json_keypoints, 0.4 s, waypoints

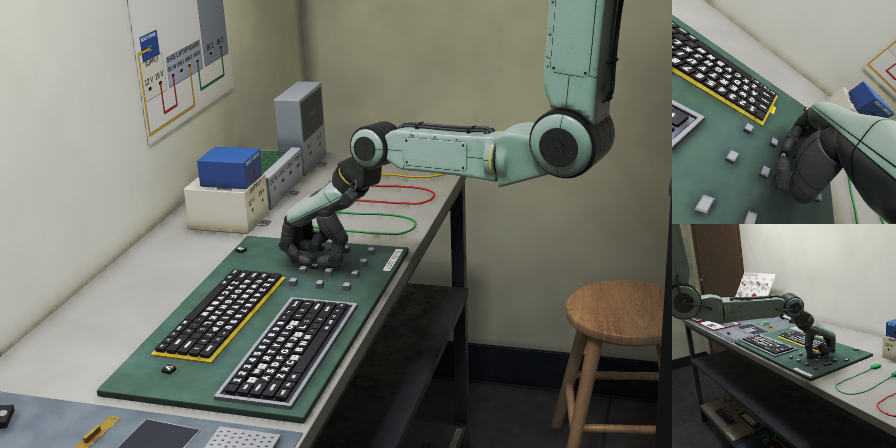R 547 -44 13, 0 0 -100, 100 -1 0, 2, tips 23 40 129, 25 70 131, 8 52 90, -13 48 79. Camera -204 1417 782, 40 -83 -39, -91 -41 -7
{"arm": {"points": [547.0, -44.5, 132.5, 535.9, -43.9, 12.5, 558.1, -44.2, 12.5], "thumb": [22.6, 39.9, 128.5], "index": [24.7, 70.3, 131.0], "middle": [8.2, 51.9, 89.5], "ring": [-13.2, 48.4, 79.5]}}

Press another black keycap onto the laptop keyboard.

{"arm": {"points": [547.0, -44.6, 132.3, 536.9, -44.0, 12.3, 556.9, -44.2, 12.3], "thumb": [23.2, 42.7, 126.4], "index": [25.2, 65.6, 128.0], "middle": [8.2, 51.4, 86.5], "ring": [-13.2, 48.5, 76.5]}}
